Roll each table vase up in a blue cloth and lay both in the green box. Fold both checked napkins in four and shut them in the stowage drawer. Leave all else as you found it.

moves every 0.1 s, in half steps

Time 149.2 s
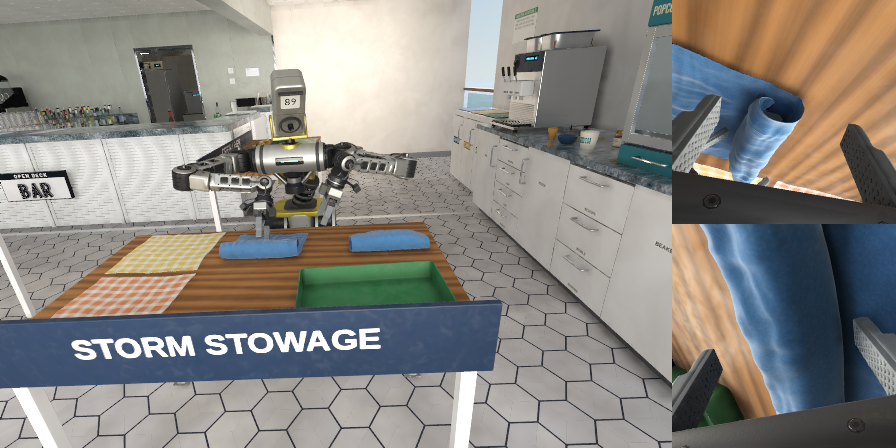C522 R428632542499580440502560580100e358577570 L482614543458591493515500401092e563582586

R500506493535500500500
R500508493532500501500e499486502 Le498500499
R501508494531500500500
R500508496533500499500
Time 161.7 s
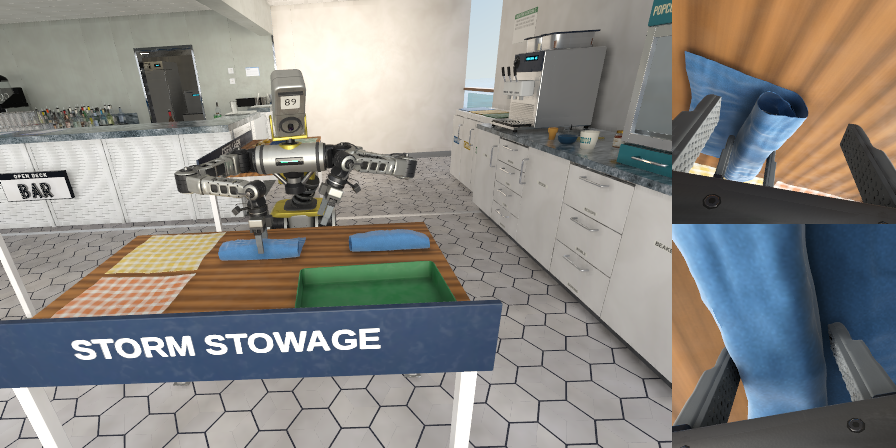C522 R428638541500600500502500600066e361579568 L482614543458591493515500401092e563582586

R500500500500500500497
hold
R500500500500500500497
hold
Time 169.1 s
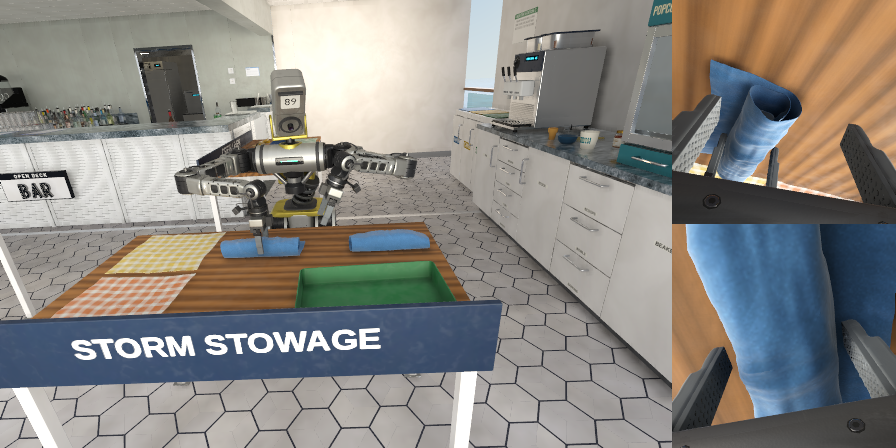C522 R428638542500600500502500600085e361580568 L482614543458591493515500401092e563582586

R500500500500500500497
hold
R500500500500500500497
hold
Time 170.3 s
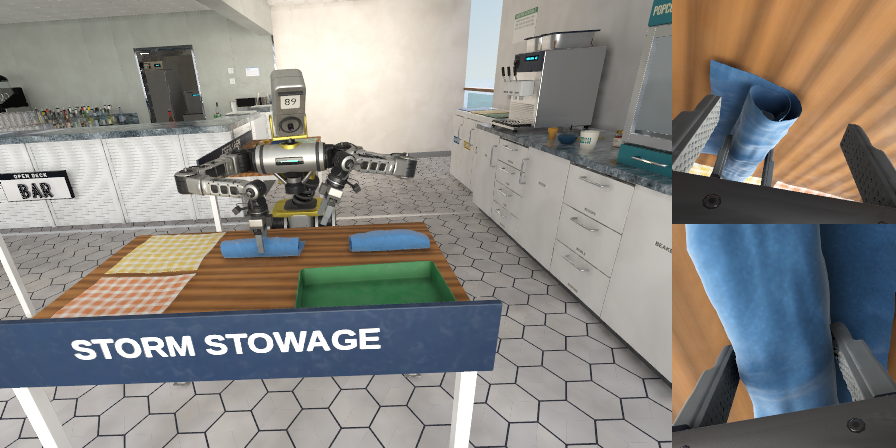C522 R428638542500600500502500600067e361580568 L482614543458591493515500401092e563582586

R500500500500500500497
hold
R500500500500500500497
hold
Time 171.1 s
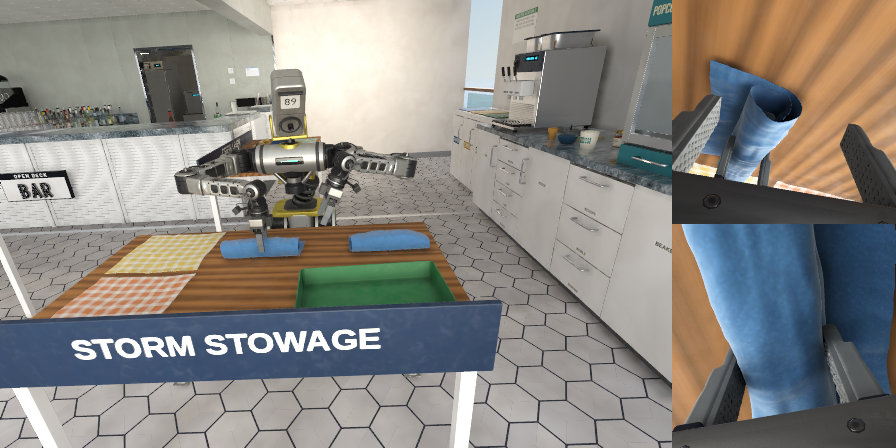C522 R428638542500600500502500600055e361580568 L482614543458591493515500401092e563582586

R498500499500500500497
hold
R500500500500500500497
hold
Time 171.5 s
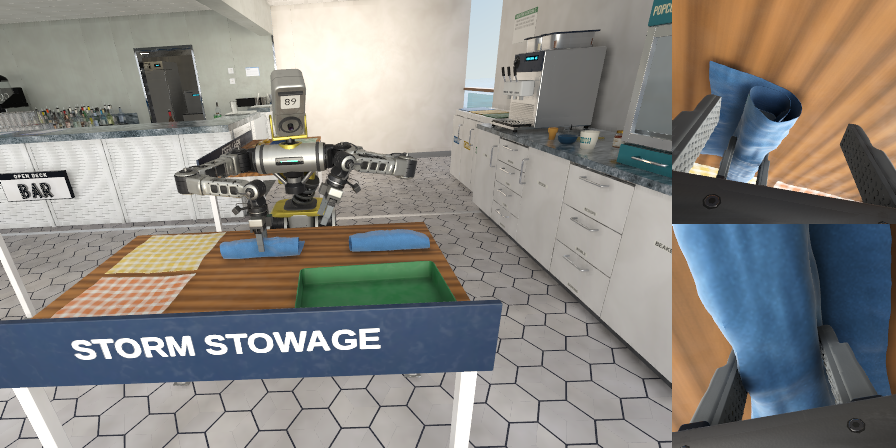C522 R428638542500600500502500600049e361580568 L482614543458591493515500401092e563582586

R500502500500500500497
hold
R500502500500500500497
hold
R500502500498500499497
hold
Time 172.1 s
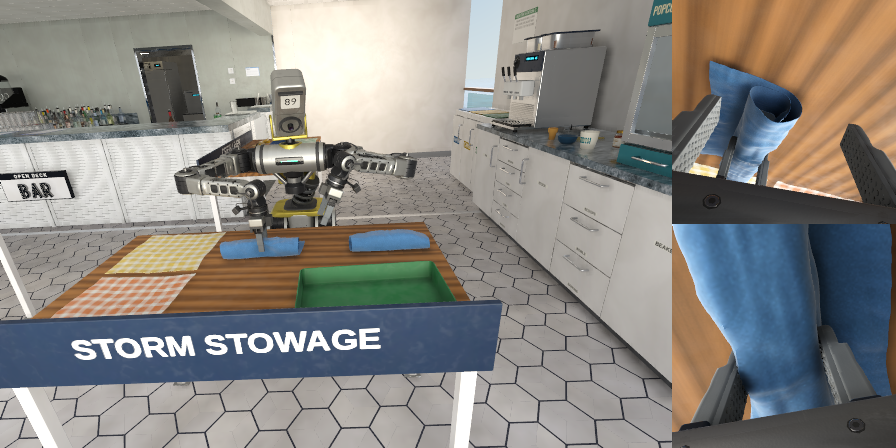C522 R428638542501600500503500600049e360580568 L482614543458591493515499401092e563582586

R500502500500500500497
R500502500500500500497
R501500498493500500500
R500498496481500500500
R500496496474500501497
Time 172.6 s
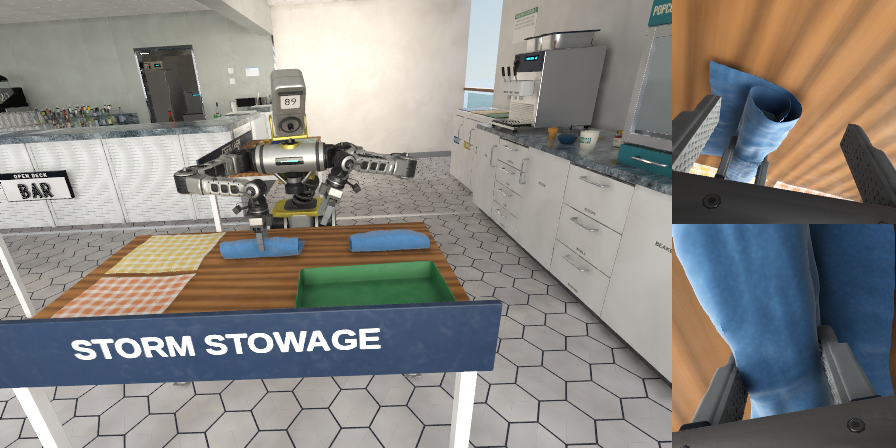C522 R428638542500600496503504600049e360579569 L482614543458591493515500401092e563582586

R500496496471500501500e488484504
R499496495469500500500
R499494495469500500500
R499496495471500501500
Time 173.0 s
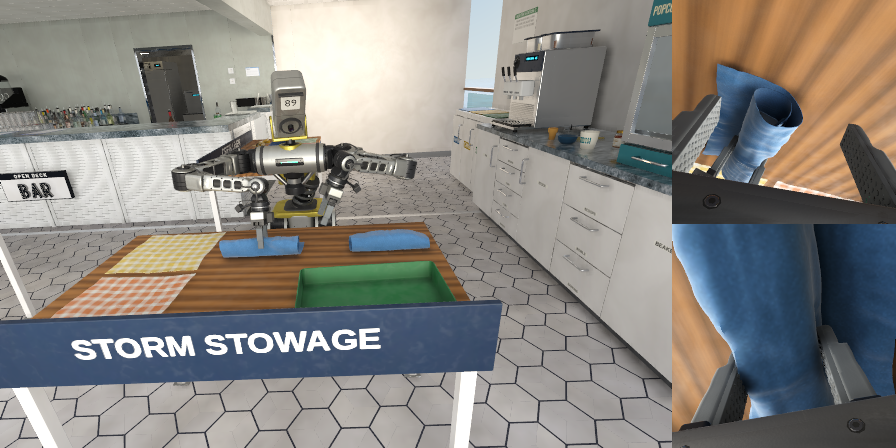C522 R428637541499596472503528596049e357577570 L482614543458591493515499401092e563582586

R500496496471500501497
R500496496472500500500
R499496495472500500497
R499496495471500501500
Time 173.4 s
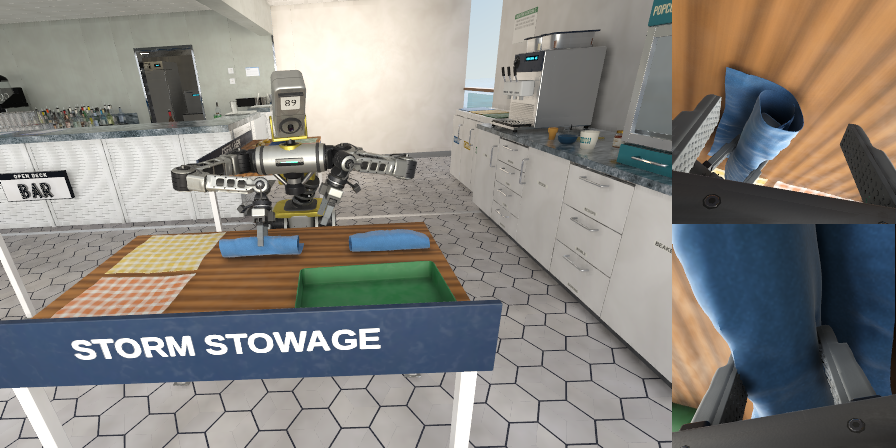C522 R427636540499588452502548588049e357577570 L482614543458591493515500401092e563582586

R500498496471500501497
R502498497472500500497
R500498496472500500497
R500498496472500500500
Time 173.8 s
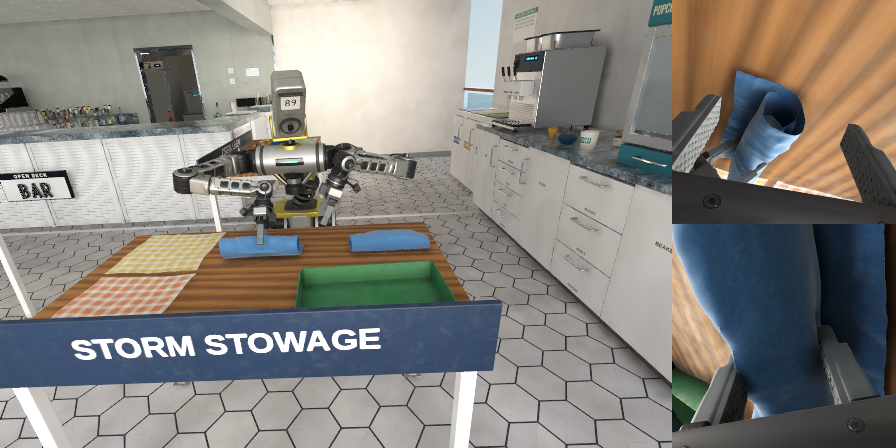C522 R427636539498577436502564577049e358580570 L482614543458591493515500401092e563582586

R500498496471500501500
R502498497471500501497
R500498496472500500510
R499498497479500499500
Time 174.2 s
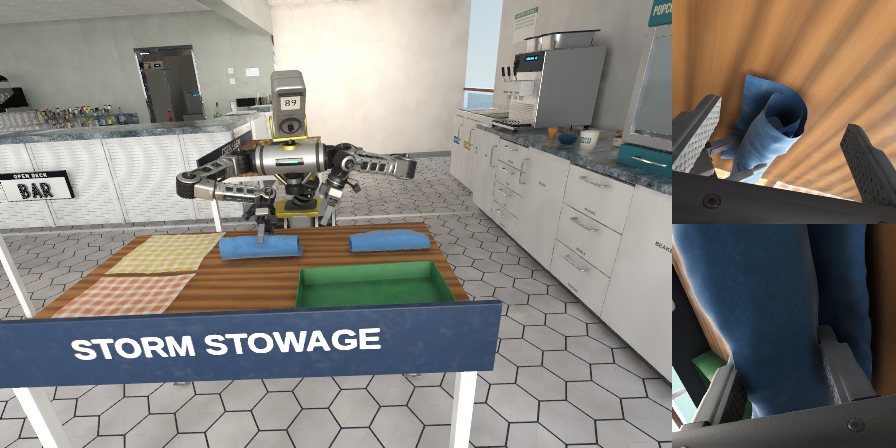C522 R428635538498559420502580559050e360584569 L482614543458591493515500401092e563582586

R500498500
R500500500497500501500
hold
hold
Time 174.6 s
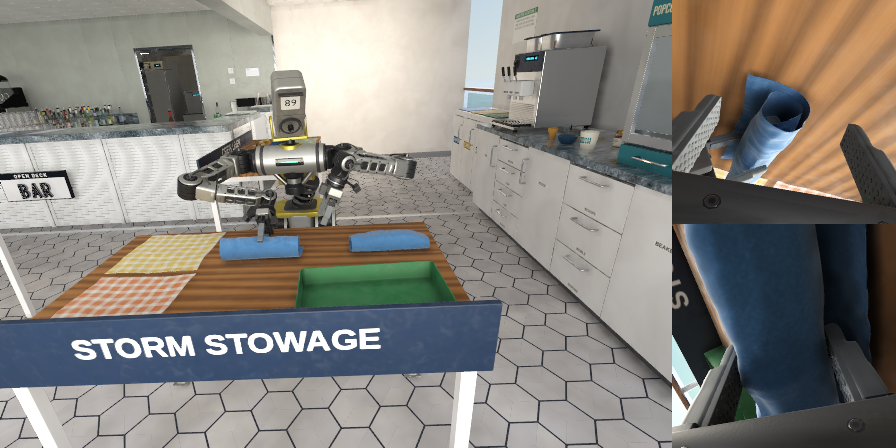C522 R428635538498556417502583556059e361584569 L482614543458591493515500401092e563582586

R500500500500500500508
R499496509502500501500
R500492523504500500520
R500488531510500499500
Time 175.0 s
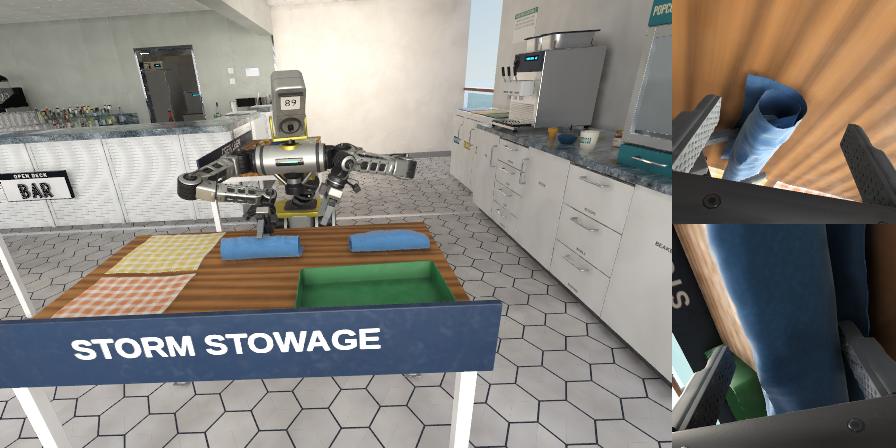C522 R428634540498556417502583556082e361584568 L482614543458591493515500401092e563582586

R500492535519500500513e497488501
R501488526523500500500e495478501
R500492516528500500505
R499498506532500501500
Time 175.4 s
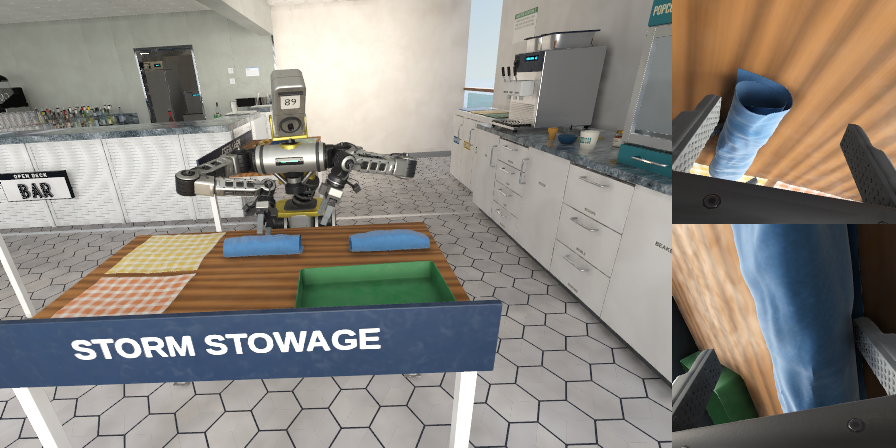C522 R428632546498570428502572570101e360581569 L482614543458591493515500401092e563582586

R501500498533500499500
R501502494533500499500
R500506493535500500500
R500508493533500499500
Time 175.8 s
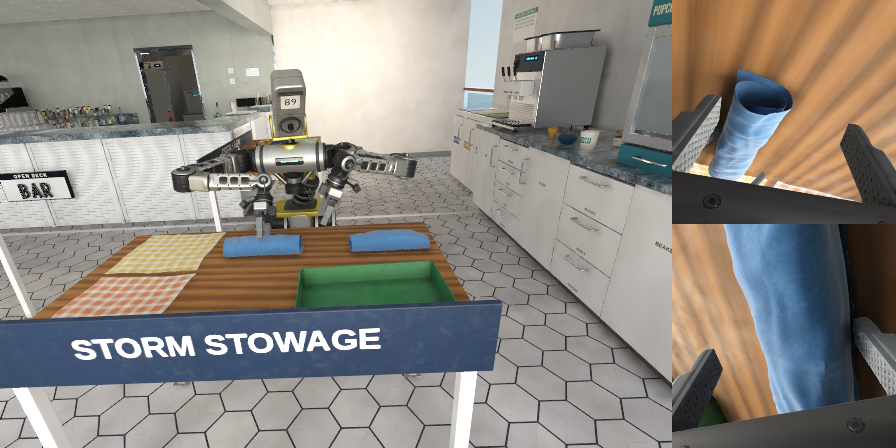C522 R428633545498586449502551586101e357578570 L482614543458591493515500401092e563582586

R499508495532500498500
R500510496531500500500
R500512496532500501500
R502514497533500499500
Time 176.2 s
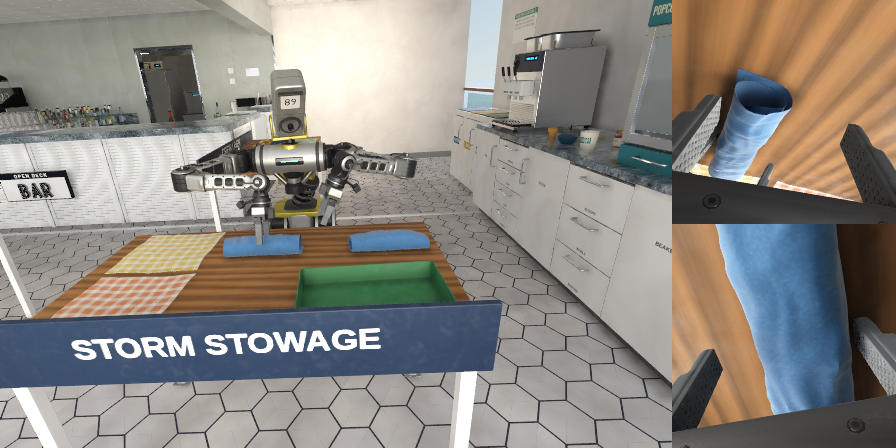C522 R428635544499596472502528596101e357578570 L482614543458591493515499401092e563582586

R499514497532500498496
R499514497531500500500
R501514498531500500500e517500491
R500510500522500499500e513500494
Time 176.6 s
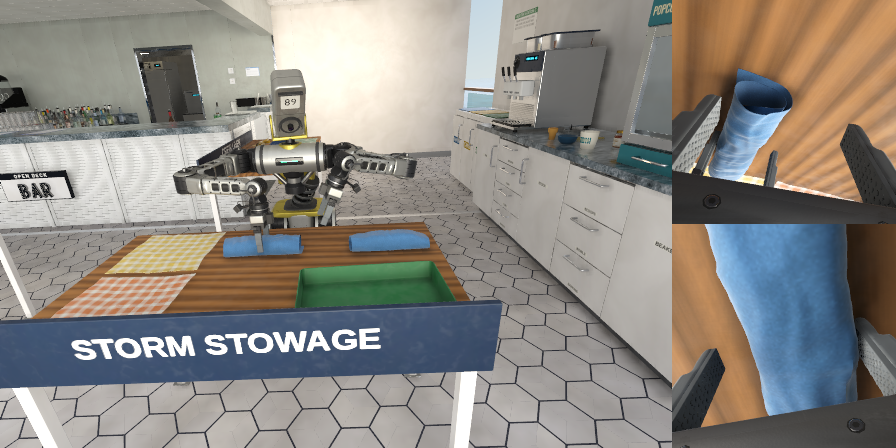C522 R428637543500600493503507600097e360580569 L482614543458591493515499401092e563582586

hold
R500500500502500501500
hold
R500500500500500500503
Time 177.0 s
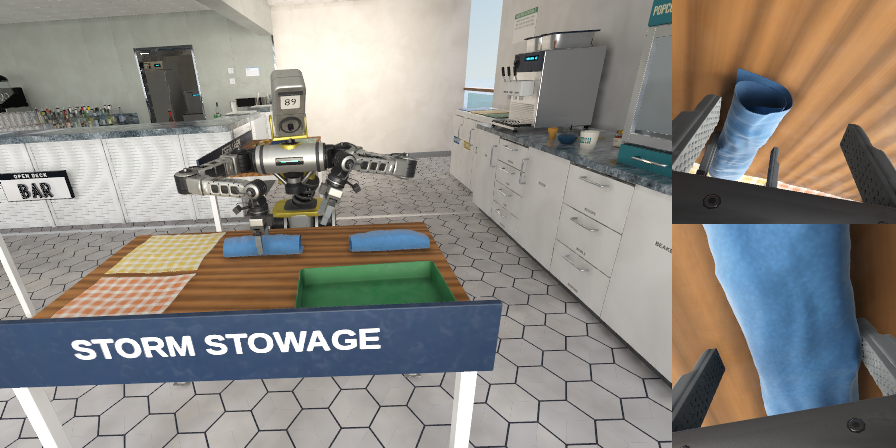C522 R428638543500600500503500600097e360580569 L482614543458591493515499401092e563582586

R499480502 L525504501501502494500
R500450504 L563508500501506487503
R500430507 L586510500501508482500
R499428509500500500496 L592510502501508482500
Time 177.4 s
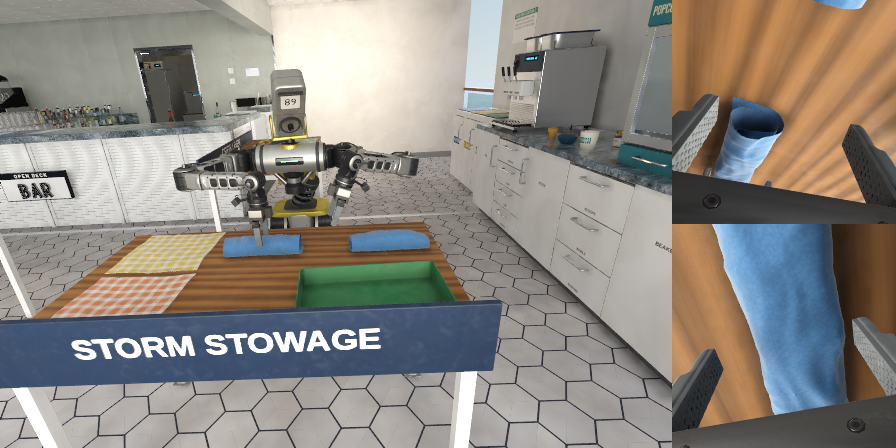C522 R428629544500600500503500600100e360576569 L494615543466594495511499401095e566581591

R495444504500508500500 L592510502501508482500
R488466500498522499497 L591510501502508480500
R483480497498530496500 L591512501501508479500
R483484497498532496497 L591512501501508479504
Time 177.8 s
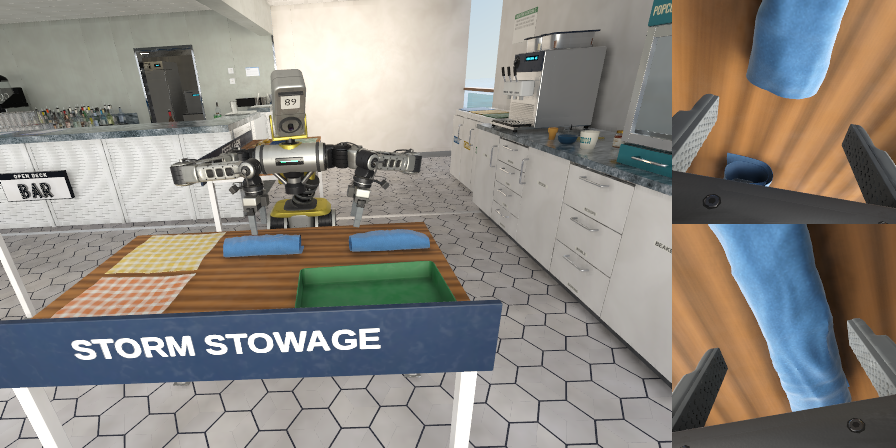C522 R425620544502600499516501599092e357572570 L514618543479598498505499400095e571580598

R486484496498534496500 L592510502502508480500
R484484495497534498497 L591510501502510480500e514486527
R483484497497532498500e481486512 L591510501501508479500e512488526
R483484497498532496497 L591508501500508481500
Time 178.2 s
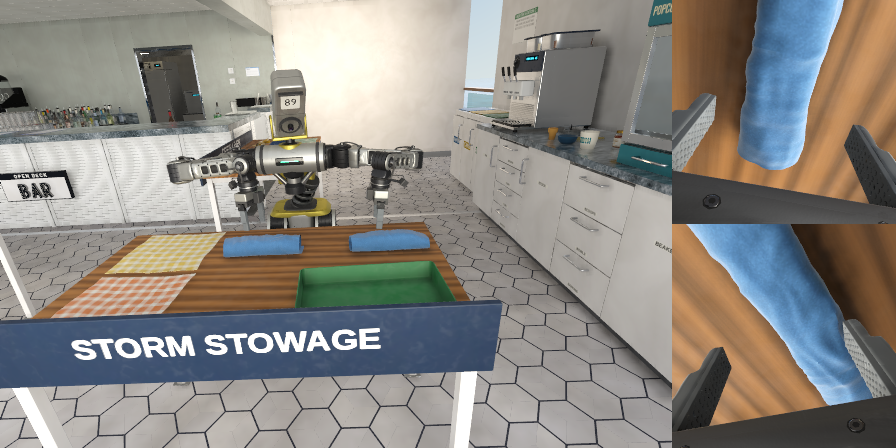C522 R422616544503600495541503591086e354570573 L534620543494600499498499400099e574578605

R483484497498532496500 L567506501501506487500
R483486497498532496497 L529502499
R483484497498532496500
R481482496498534496497
